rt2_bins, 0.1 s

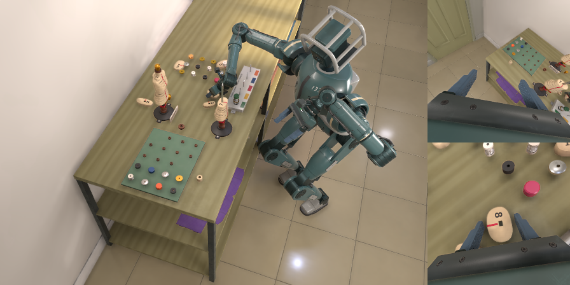R 416 -390 17, 16 -55 -82, -96 -28 0, 66. L 433 258 397, 72 -13 -68, -17 -98 0, 91. Base. Camera 1108 1055 1585, -27 -56 -78, -90 44 0

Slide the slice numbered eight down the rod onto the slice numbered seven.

0 128 128 128 128 128 128 195 128 128 128 128 128 128 43 128 128 128
